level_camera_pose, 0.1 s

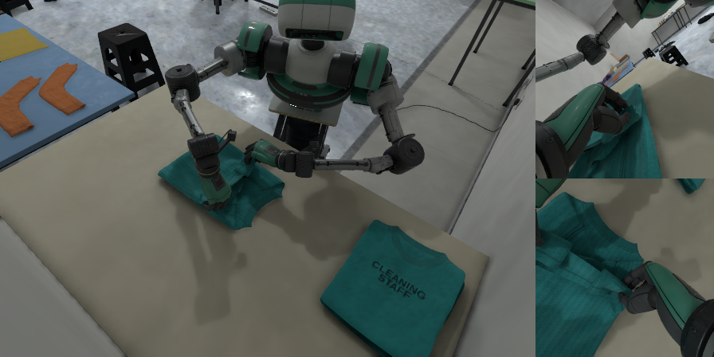R -132 790 617, -40 86 31, 68 51 -53, 3, tips 17 43 122, 22 62 125, 4 61 125, -13 56 122, -28 58 109. L -4 790 776, -40 86 31, 68 51 -53, 0, tips 17 -47 121, 20 -63 126, 4 -60 125, -13 -55 122, -28 -55 109. Base. Camera 852, 3 75 66, 100 -5 0
R467698404460586531568551447003t500500500i500500500m500500500r500500500l500500500 L499697444460586531568551447000t500500500i500500500m500500500r500500500l500500500 B500500500

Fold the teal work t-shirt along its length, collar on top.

R468698403459586531567551447000t501522489i499483493m500491496r500499500 L500698443459586531567551447000t502480489i500521492m500509496
